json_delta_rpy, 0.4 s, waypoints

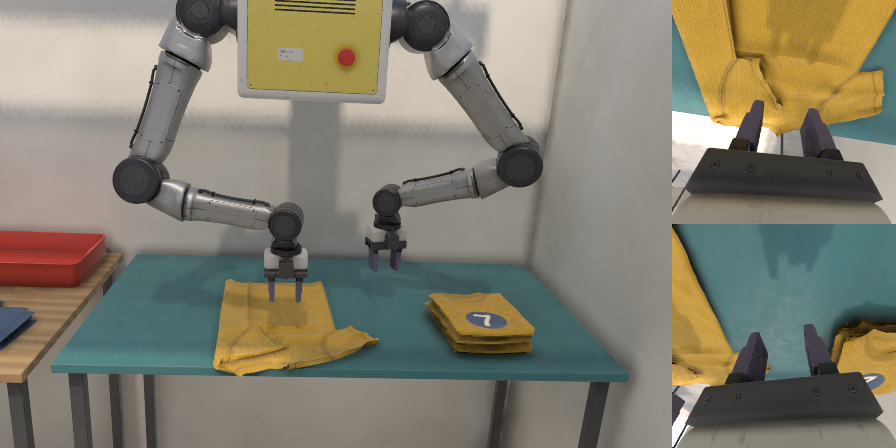R 134 -204 119, 0 0 -100, 26 -97 0, 47. L -61 44 113, 0 0 -100, 5 -100 0, 47. Base. Camera -1336 9 668, 96 -5 -29, -4 -100 5

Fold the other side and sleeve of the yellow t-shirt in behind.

{"right": {"position": {"x": -113.6, "y": -12.1, "z": -1.1}, "rotation": {"roll": -0.2, "pitch": -0.1, "yaw": 14.5}}, "left": {"position": {"x": 135.1, "y": 5.1, "z": 5.2}, "rotation": {"roll": 0.0, "pitch": 0.1, "yaw": 1.6}}, "base": {"forward": 0.0, "left": 0.2, "turn_left": 0.0}}
